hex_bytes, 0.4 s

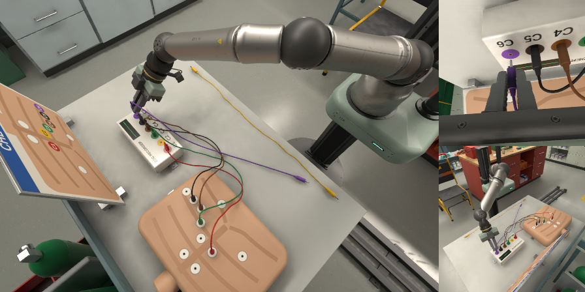R -252 646 470, -55 76 -34, 53 1 -85, 11. Camera 741, 2 89 45, 100 -2 0

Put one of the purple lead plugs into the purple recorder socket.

84D80085A7EA7FF814FFF
